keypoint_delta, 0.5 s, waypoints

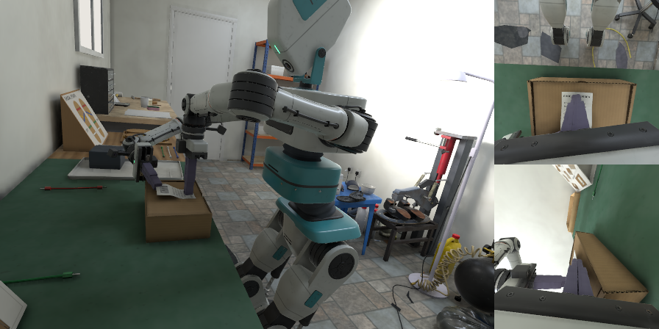R -235 328 811, 58 21 -79, -13 98 17, 0. L -139 337 814, -1 100 0, 50 0 -87, 0. Base. Camera 422, 3 27 96, 99 -12 0

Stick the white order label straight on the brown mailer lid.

R496499512501486497498509501 L499510499504499502504500502 B500500500
